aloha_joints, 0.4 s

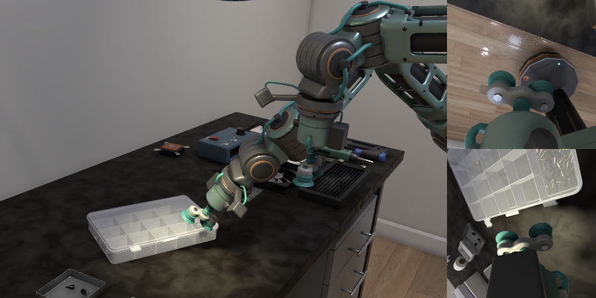R joints 129 -7 19 86 34 -11 82, 695 -175 819, 52 -27 -81, -85 -19 -49, 40. L joints 143 -7 43 73 51 -65 129, 559 21 997, 0 -2 -100, -65 -76 1, 40. Torso joints 489. Camera 873 689 1297, -23 -91 -34, -97 22 7
[2.495, -0.114, 0.749, 1.274, 0.899, -1.135, 2.260, 1.00, 2.255, -0.131, 0.327, 1.502, 0.596, -0.196, 1.425, 1.00, 0.489]

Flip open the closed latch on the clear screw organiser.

[2.495, -0.115, 0.749, 1.274, 0.899, -1.135, 2.260, 1.00, 2.144, -0.147, 0.309, 1.455, 0.593, -0.130, 1.448, 1.00, 0.489]
